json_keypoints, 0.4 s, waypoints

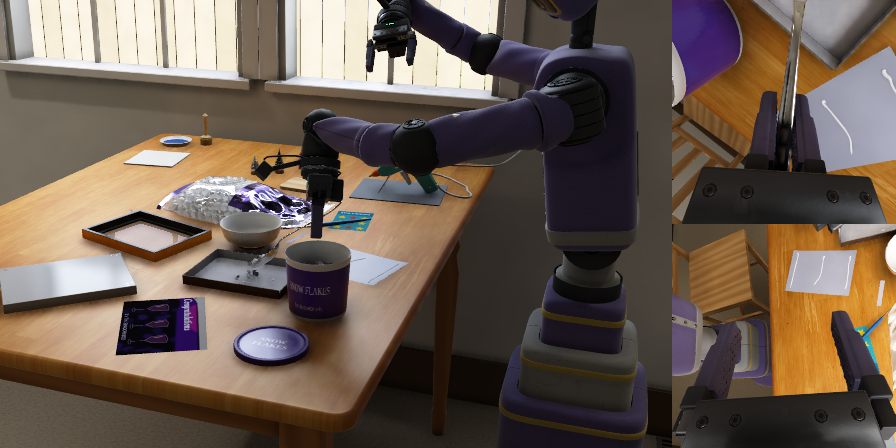R 407 -69 326, -15 81 -57, 97 3 -22, 68. L 448 223 81, -10 42 -90, 36 -83 -43, 10. Camera -1 1486 580, 29 -89 -34, -95 -32 1
{"right": {"points": [425.7, -165.9, 393.7, 364.6, -70.0, 335.3, 450.3, -67.6, 315.8]}, "left": {"points": [459.9, 172.9, 189.7, 453.3, 210.7, 75.0, 442.4, 236.0, 88.0]}}

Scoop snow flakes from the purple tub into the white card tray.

{"right": {"points": [425.9, -166.3, 393.5, 364.9, -70.4, 335.1, 450.7, -68.0, 315.7]}, "left": {"points": [470.7, 173.8, 192.8, 447.9, 235.5, 91.9, 449.0, 252.0, 103.8]}}
